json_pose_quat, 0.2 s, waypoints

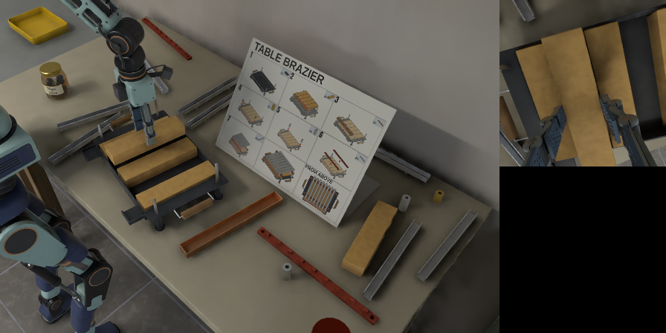R 328 -255 121, 0 0 -100, -19 -98 0, 53. Base. Camera -166 -1090 963, 51 47 -72, 68 -73 1
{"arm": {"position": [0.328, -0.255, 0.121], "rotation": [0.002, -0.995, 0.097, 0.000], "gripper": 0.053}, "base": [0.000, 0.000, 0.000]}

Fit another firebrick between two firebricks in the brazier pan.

{"arm": {"position": [0.329, -0.255, 0.118], "rotation": [0.001, -0.995, 0.097, 0.001], "gripper": 0.042}}
